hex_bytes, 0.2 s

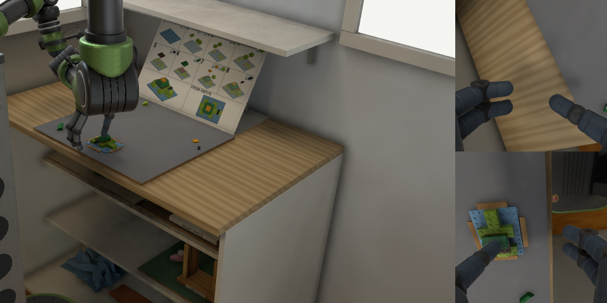R -302 730 1430, -6 100 7, -62 2 -78, 73, tips 0 -45 144, 12 45 147, -12 45 147. L -419 637 1671, 12 86 49, 31 44 -85, 38, tips 0 28 130, 12 -27 131, -12 -27 130. Base. Camera 779, 4 46 89, 100 -8 0

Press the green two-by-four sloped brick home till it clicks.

7FF80280B80080080068C8008008008008008008008008007FE8037FA800800800B2E800800800800800800800800800800800800
